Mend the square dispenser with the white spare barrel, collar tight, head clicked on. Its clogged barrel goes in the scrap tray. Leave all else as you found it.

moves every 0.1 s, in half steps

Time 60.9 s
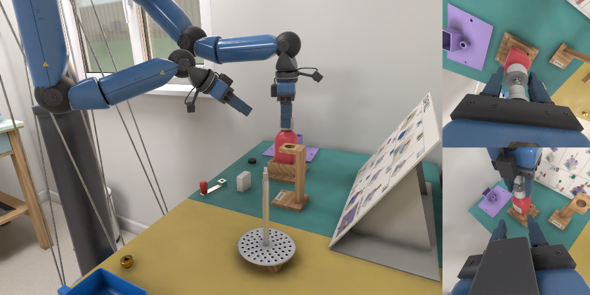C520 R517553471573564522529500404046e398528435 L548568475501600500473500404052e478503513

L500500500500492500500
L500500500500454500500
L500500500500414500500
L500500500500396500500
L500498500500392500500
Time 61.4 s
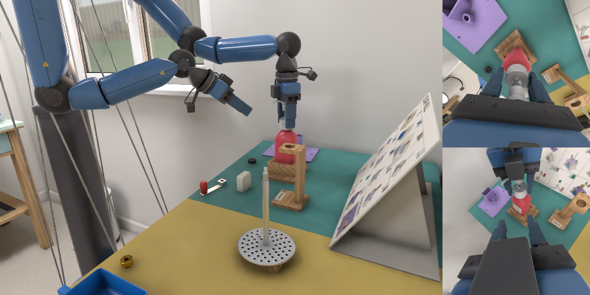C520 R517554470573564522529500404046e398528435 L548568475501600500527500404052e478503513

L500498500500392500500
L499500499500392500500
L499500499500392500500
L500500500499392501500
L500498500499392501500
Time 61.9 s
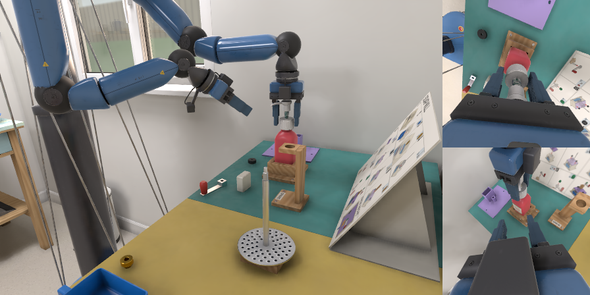C520 R517553470573564522529500404046e398528435 L548568474500600500597500474052e478503512

L500498500501392501500
L500500500501392501500
L499500501500392500500
L499500501500392500500
L500500500500392500500
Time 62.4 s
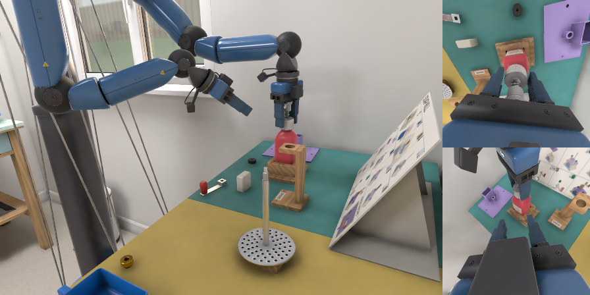C520 R517553470573564522529500404046e398528435 L548568475500600500571500570052e478502512

L500498500500392500500
L500498500500392500500
L500500500500392500500
L500500500500392500500
L499500499500392500500
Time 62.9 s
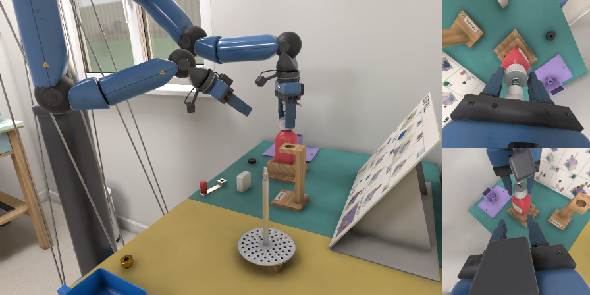C520 R517553470573564522529500404046e398528435 L548568475500600500476500597052e478502512

L499500499500400500500
L499500501500438500500
hold
hold
L500498500500500500460
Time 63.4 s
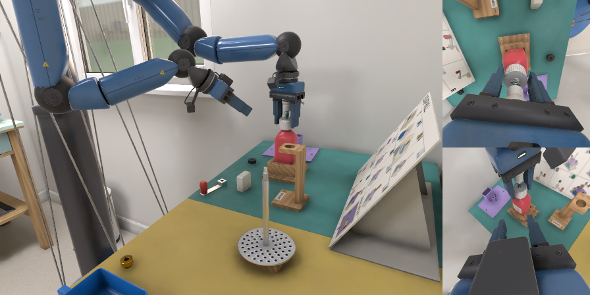C520 R517553470573564522529500404046e398528435 L548568475500600500434500575052e478503513

L500498500500500500460
L500498500500500500460
hold
L499500501500500500460
L499500501500500500490
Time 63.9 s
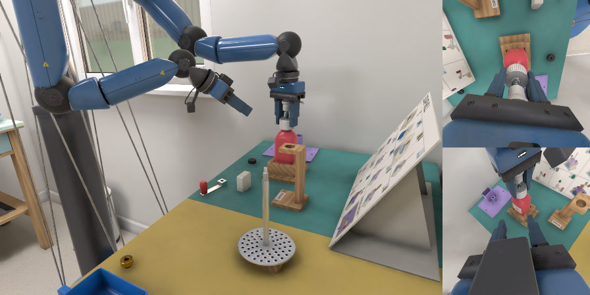C520 R517554470573564522529500404046e398528435 L548568474500600500434500575042e478503513

L499500501500500500490
L499500501500500500490
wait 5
L499500501500542500500
L499500501500584500500
L499500501500598500500
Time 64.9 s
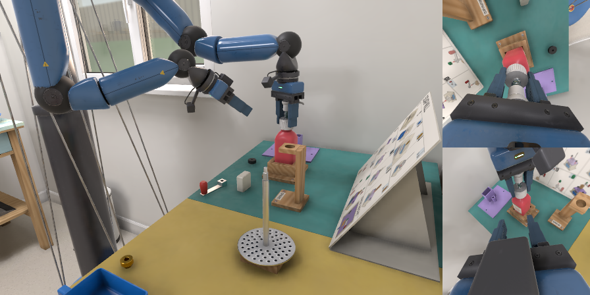C520 R517554470573564522529500404046e398528435 L548568474500600500460500592042e478502512

L499500501500598500500
L499500501500598500500
L499500501500600500500
L499500501500600500500
L499500501500598500500
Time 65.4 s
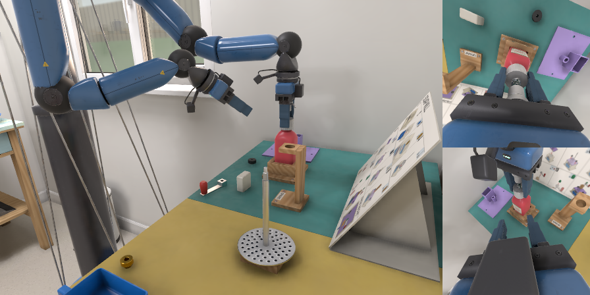C520 R517554470573564522529500404046e398528435 L548568474500600500551500586042e478502512

L499500501500598500500
L499500501500598500500
L499500501500598500500
L499500501500598500500
L499500501500600500500
